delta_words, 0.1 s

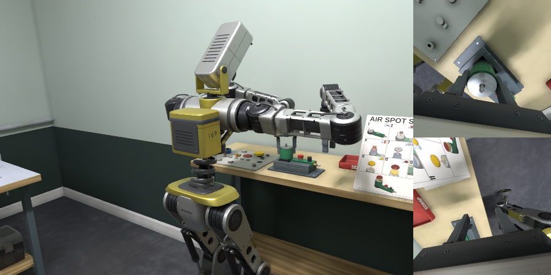R 444 377 1289, 0 100 0, -65 0 -76, 58. L 336 456 1536, 0 100 0, 100 0 -10, 56. Base. Camera 536, -1 23 97, 100 6 0

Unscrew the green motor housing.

R right 0 L right 0 ccw 28 close 9 B500500500
